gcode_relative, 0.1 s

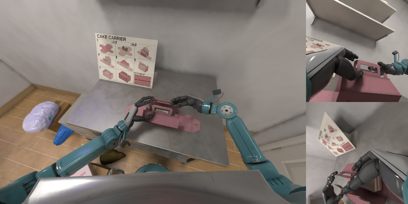R 440 -116 126, -3 100 -6, 83 -1 -56, 46, tips 16 -9 124, 21 51 124, 2 54 124. L 396 -7 120, 21 -96 -20, -79 -5 -61, 55, tips 15 -34 123, 24 -100 126, 1 -109 128. Base. Head -2 54. Camera 144 -2 543, 58 -2 -81, -3 -100 0

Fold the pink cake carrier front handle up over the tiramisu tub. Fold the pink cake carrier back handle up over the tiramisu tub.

T1 G91 G1 X-3.8 Y1.3 Z-1.6 A-0.3 B-2.8 C0.4 S46.5
T2 G91 G1 X4.3 Y-1.4 Z-2.4 A0.1 B1.9 C1.3 S39.1
T2 M100 (thumb) 1.6 -6.6 -1.9
